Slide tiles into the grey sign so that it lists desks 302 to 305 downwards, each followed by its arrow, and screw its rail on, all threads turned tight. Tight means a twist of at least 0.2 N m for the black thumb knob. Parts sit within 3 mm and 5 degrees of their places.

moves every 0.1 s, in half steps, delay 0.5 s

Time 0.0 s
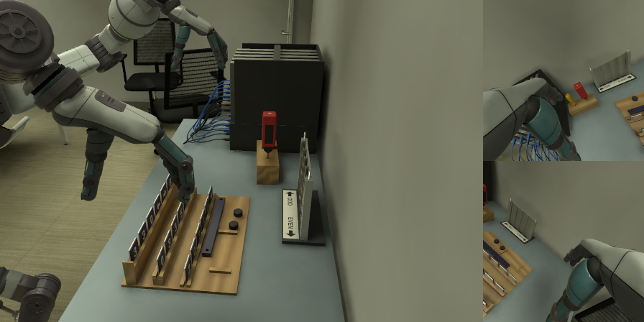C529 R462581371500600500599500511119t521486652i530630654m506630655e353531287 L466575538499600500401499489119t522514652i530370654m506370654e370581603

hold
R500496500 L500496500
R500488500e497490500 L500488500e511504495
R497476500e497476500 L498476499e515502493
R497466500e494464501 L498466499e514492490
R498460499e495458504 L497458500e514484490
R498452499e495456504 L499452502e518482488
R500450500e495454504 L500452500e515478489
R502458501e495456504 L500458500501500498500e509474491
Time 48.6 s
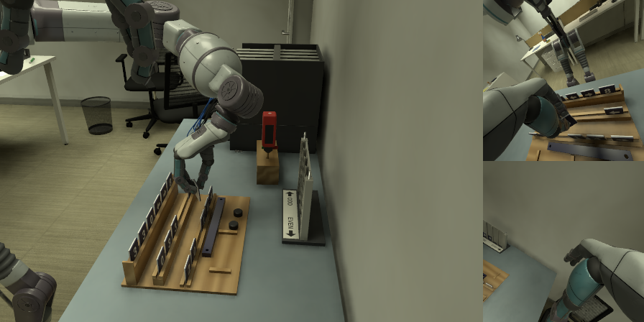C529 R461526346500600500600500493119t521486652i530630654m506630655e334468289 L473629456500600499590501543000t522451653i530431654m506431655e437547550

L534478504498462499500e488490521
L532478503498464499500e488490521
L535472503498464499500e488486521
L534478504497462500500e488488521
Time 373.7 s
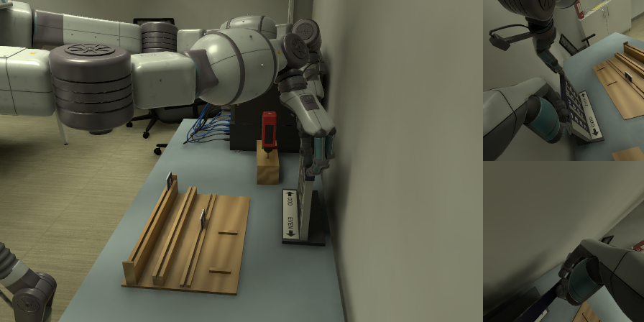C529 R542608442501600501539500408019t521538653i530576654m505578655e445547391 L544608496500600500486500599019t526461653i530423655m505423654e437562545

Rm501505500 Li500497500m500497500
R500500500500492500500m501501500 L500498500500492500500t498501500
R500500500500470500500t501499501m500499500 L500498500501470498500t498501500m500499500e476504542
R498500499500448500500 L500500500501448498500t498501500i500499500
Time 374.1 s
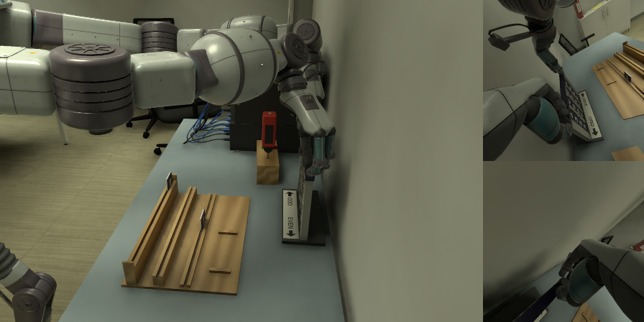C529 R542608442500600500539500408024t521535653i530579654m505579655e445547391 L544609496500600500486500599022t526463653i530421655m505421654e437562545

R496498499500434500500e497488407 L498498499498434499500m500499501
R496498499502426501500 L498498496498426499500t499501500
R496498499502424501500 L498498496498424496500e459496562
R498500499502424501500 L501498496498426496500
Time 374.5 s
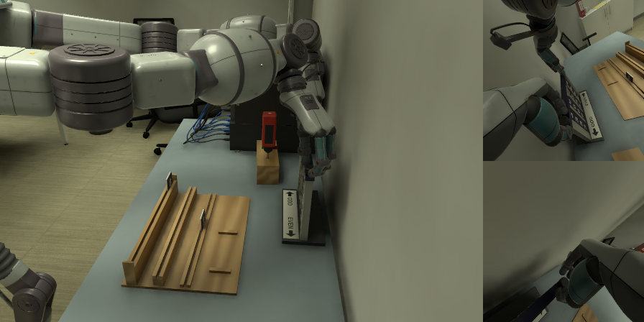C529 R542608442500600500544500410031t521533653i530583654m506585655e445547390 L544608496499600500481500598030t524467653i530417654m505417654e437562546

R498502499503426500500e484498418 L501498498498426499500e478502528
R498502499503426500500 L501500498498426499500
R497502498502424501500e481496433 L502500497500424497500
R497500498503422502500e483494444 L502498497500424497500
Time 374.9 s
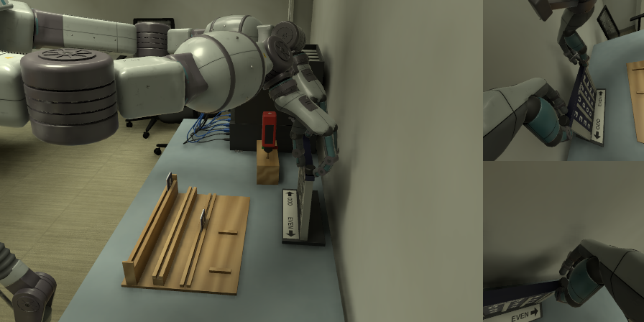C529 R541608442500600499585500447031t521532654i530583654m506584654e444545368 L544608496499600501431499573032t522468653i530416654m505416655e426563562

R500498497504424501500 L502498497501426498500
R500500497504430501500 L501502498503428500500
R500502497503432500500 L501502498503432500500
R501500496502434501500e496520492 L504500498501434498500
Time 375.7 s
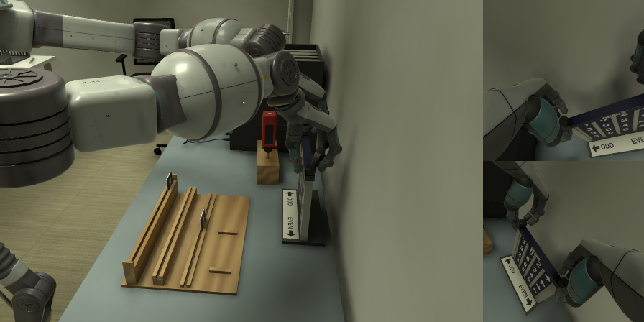C529 R540608442500600499586500551031t521532654i530583654m506584654e438547347 L545608495500600499404500473032t522468653i530416654m505416655e427564560

R501502498502442501500t500506500i500497501m500495500 L500502500503440502500t499495500i499504500m500506500e533496435
R500500500502456501500t500506499i500496500m500495500 L500502500503454502500i500504500
R500500500500478500500t500505500i500494500m500495500 Lt500496500i500505500m500505499
Rt500503499i500498499m500500499 Lt500496500i500504500
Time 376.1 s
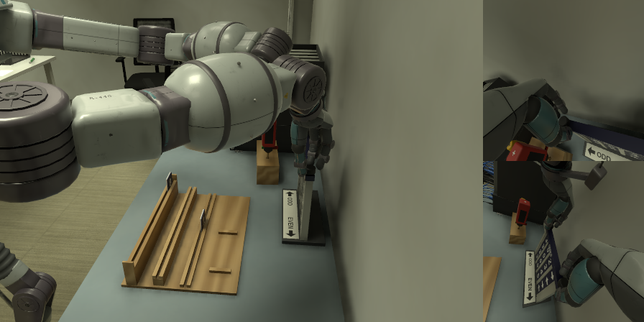C529 R540608441500600499558500582031t521532654i530583654m506584654e438550349 L545608496500600499423500436032t522468653i530416654m505416655e432565552

Rt500506498i500497499m500500499 Li500504500m500501500
R502500501499518502500t500509497i500497498m500499499 L500500500500516500500t500499500i500501500m501501500
R502500501499544502500t500510498i500496499e489484456 L500500500500542500500t500496498i500503498m501502499
R499498504500562500500t500509498 L497500500500560500500t501492498i500505498m501504499
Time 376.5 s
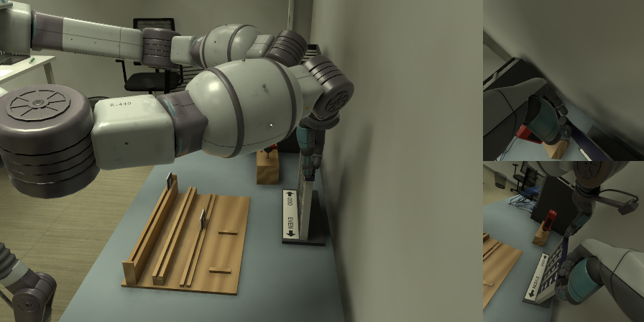C529 R540609441500600501524499597022t522537654i530579655m506578655e441555359 L545609495500600500452500412022t521463653i530421654m505422655e439565540

R499498504501566498500 L497498500500566500500t500493498
R499500504501566498500t501509498i499496499m500498500 L497500500497568500500t499493498e465496564
R502498504501566498500t502509498 L499500502497568500500
R502500504501566498500t503509498 L499500502498568499500
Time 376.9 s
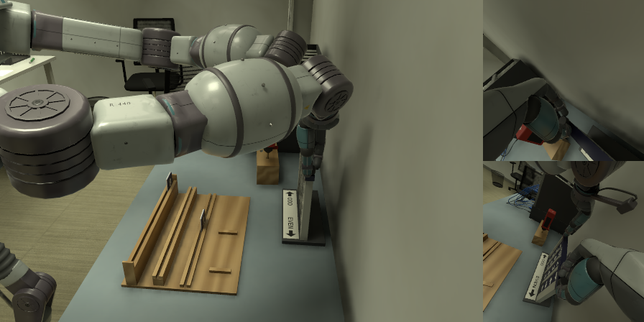C529 R540609441499600500538500593018t522538653i530577653m506578654e440554355 L545609495500600500440500420020t522462653i530423655m506423655e437565544

R502500504500568500500i500496499 L499500502498568499500t495495498e470488550
R503498502500572500500 L498500503497570500500m500503498
R503500502498574499500 L498500503497574500500e476486537
R504500501498572499500t503509498m500496499 L500500503497574500500
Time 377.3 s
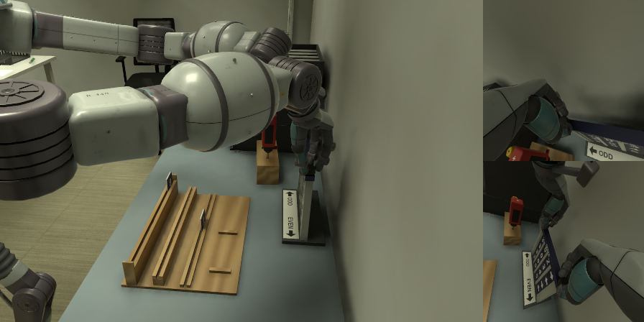C529 R540608441500600500577500564018t520539653i530576654m506578654e438547347 L545608495500600501409500458017t525460653i530423654m506424655e430564556

R504500501498572499500 L501500506497572500500t494496499
R506500499497574500500 L499502504497574500500
R504500498497574500500t502507498i500499500m501495498 L501502506499574502500
R504500498497574500500t502508498i499498500e516496578 L502504504499572502500
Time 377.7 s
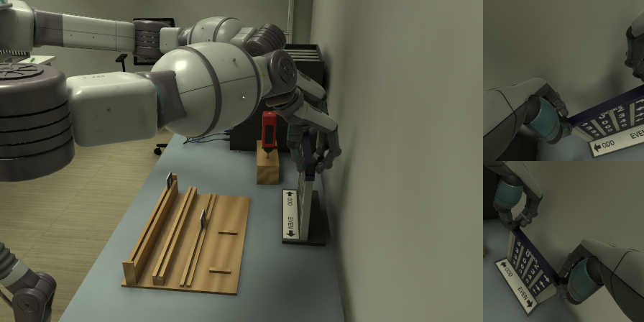C529 R541608442500600501598500517017t520539653i530575654m505578655e439543350 L544608495500600501400500508016t525460652i530424654m506423654e425561564

R504502498497574500500t502507498i499499500 L500504503499572502500
R504502498497574500500t502506499 L499504502499576502500
R502504497497578500500e508508603 L500504500499580502500
R501504498497580500500t502506499 L500502500500580503500m500501500
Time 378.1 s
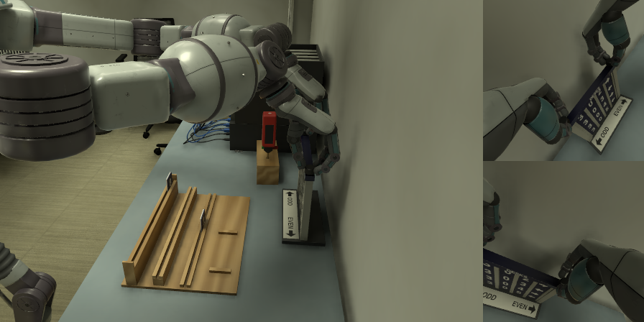C529 R541608442500600501594501465016t521540653i530574653m505579655e443543361 L544608496500600501419500558017t523460652i530422654m506424654e424562565

R500504500497556500500t501503499m500499499 L500502500500556503500t499498499i500502499
Rt500500499i501500500m500501500 Lt501500500i500499500m500499500
R497504500497484500500t500499500i500501500m500501500 L500500497502486501500t501500500
R497504500499458502500t500499500m500501500 L500500497502460501500t500501500i500499500m500499500e474504548
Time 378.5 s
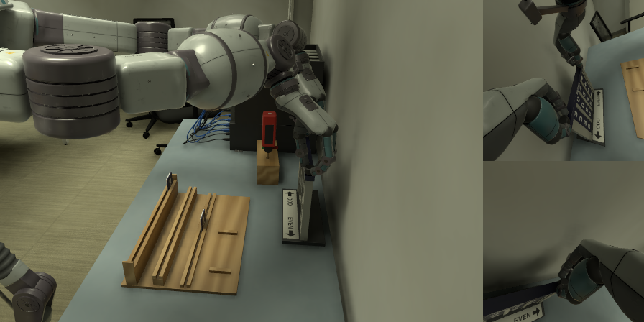C529 R542608442500600501560501420016t521540653i530574654m506578655e445544380 L544608496501600500462500592018t522461652i530422654m506425653e431563555

R497504500500438500500t500499500i500502500m500502500e499488414 L500498497500440500500i500498500m500499500
R497502500502426501500t500498500i500503500m500503500 L501496498498428499500t500502500i500497500m500497500
R496500499502422501500t500494500i500506500m500505500 L500496497498422499500t500503500i500496500m500496500
R496500499502422501500t500493500i500506500m500503500e487494408 L500498497500424497500i500498500
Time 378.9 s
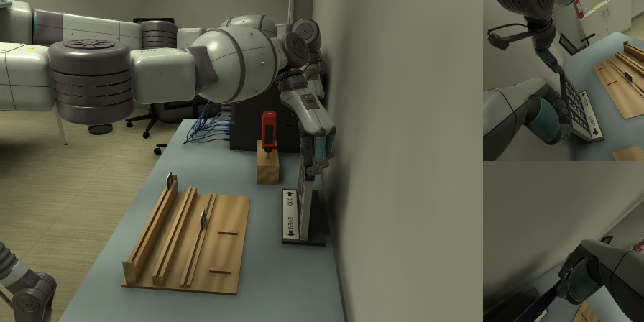C529 R542608442500600500543500410018t521539653i530575654m506579654e445545389 L544609496500600500481500598020t523463653i530421654m505424654e435562548

R497500500502424501500t500495500i500505501 L500500497500426497500i500499500m500497500e473512532
R497498500503424500500t500499500 L500498497500428497500t499502500m500497500e479538512
R496504502504420501500e482502424 L501502498500424497500i500499500e489562492
R497500500504416501500e481494433 L504500498500418497500e497574469
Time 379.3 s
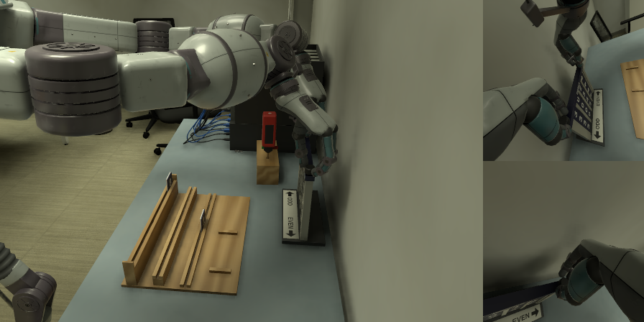C529 R542608442500600499576500435022t521537653i530577654m506581654e445543376 L544608496499600501442499582024t522464653i530419654m505422654e429562558

R497498498503418500500 L504500498500418497500e506574453
R497498498503430500500 L503498500501432498500
R498502499503446500500 L500500500503448500500
R502496501503470500500 L502498501503470500500
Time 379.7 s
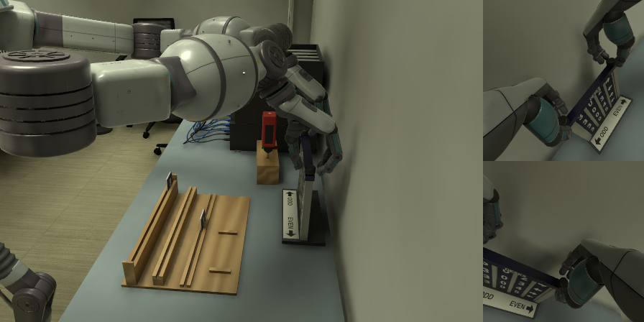C529 R541609442500600499600500492032t521532653i530583655m506584654e441542355 L544608496499600500406499533030t522467653i530417654m505417654e423568564

hold
R499500502
L500498500
hold
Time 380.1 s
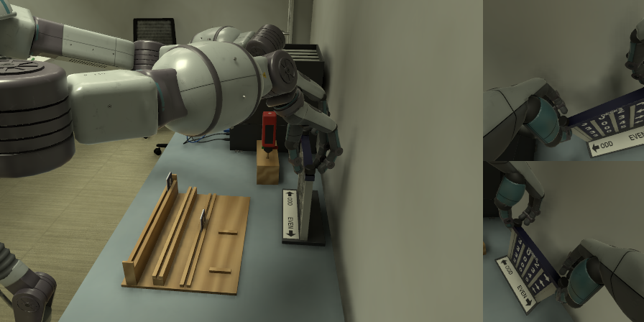C529 R540609441500600499593501537031t521532653i530583655m506584654e439543348 L544609495500600499401500487031t521467653i530416654m505417654e424578557

hold
hold
L501500498
hold
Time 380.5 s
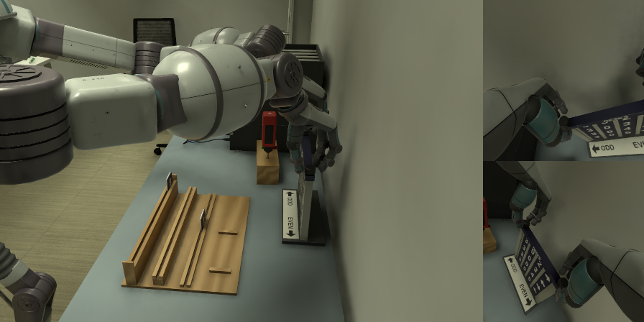C529 R541608442500600500589500545031t521532653i530583655m506584654e438544347 L545608496500600500402500479031t521467653i530416654m505417654e426578555

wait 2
R501504498 L500502500
R501506496t500502500i500498500m500498500 L499504502t500499500
R501504496t500505500i500495500m500495500 L499504502t500496500i500504500m500504500
Ri500494500 L500502500
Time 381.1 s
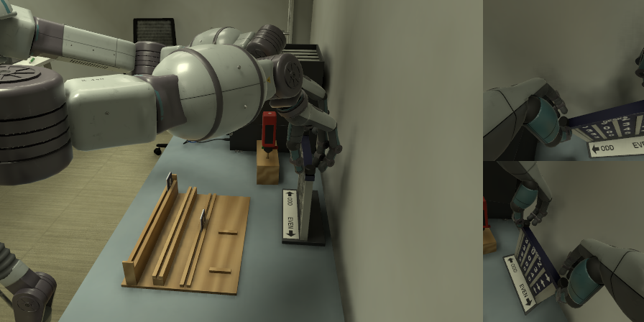C529 R541608442500600500589500545031t521532653i530583655m506584654e438544347 L545608495500600500402500479031t521467653i530416654m505417654e426578555

Rt500504500i500494500m500495500 Li500504500
Rt500504500i500494500m500495500 Lt500497500i500504500m500504500
Rt500501500i500499500m500495500 Li500504500
Rt500499500m500495500 Lt500497500i500504500m500504500
Rt500506499i500493498m500499499 Lt500502500i500501500m500504500
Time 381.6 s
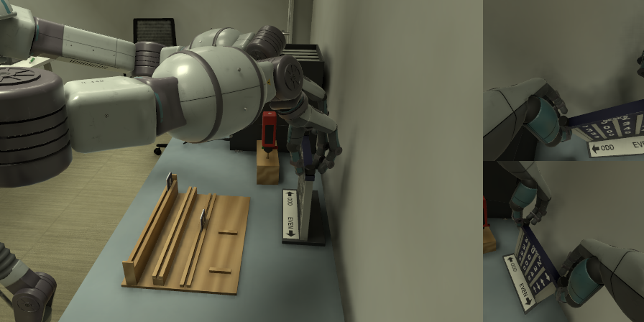C529 R541609441500600500589500545025t521535653i530580655m506581654e438544346 L545609495500600500402500479027t522465653i530418654m505418654e426579555

Rt501518495i499485496m500496498 Lt500496499i500503499m501501500
Rt503528491i499479493m500492496 Lt501483495i499510496m501504498
Rt502523492i499483494m500493497 Lt502477493i499514495m501505497
Rt503523492i499483494 Lm500506497
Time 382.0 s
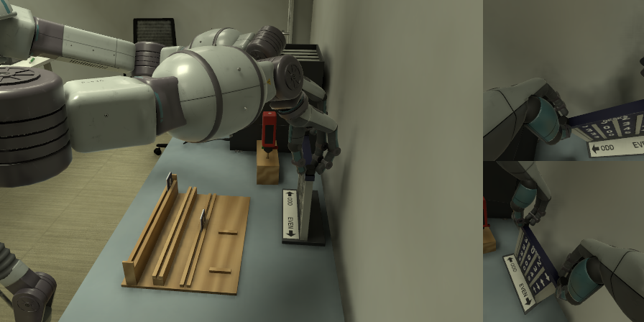C529 R541609441500600500589500545020t521537653i530578656m506576655e438544346 L545609495500600500402500479021t522463653i530422654m505422654e426579555

Ri499482494m501493497
Rt503524492 Lt502479493m500507497
Rt503526491i500480493m501492497 Li500514496
hold
hold
